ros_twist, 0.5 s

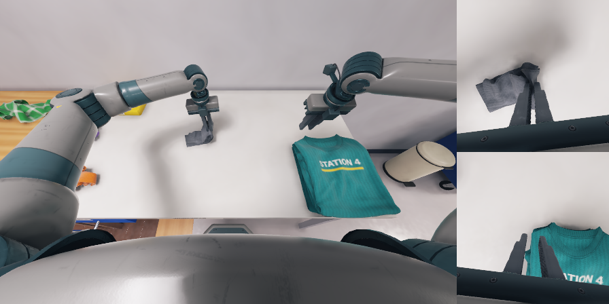R 536 -310 974, 25 0 -97, 1 -100 1, 24. L 625 93 862, 1 -8 -100, 8 -99 8, 8. Base. Head 0 57. Camera 126 -1 1427, 54 0 -84, 0 -100 0

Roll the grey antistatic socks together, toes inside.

right_twist: {linear: {x: 0.000, y: 0.000, z: 0.000}, angular: {x: 0.00, y: 0.00, z: 0.00}}
right_gripper: {position: 0.024}
left_twist: {linear: {x: -0.013, y: 0.058, z: 0.022}, angular: {x: -0.49, y: -0.07, z: 0.15}}
left_gripper: {position: 0.006}
cmd_vel: {linear: {x: 0.000, y: 0.000}, angular: {z: 0.000}}
head: {pan: 0.00, tilt: 0.00}
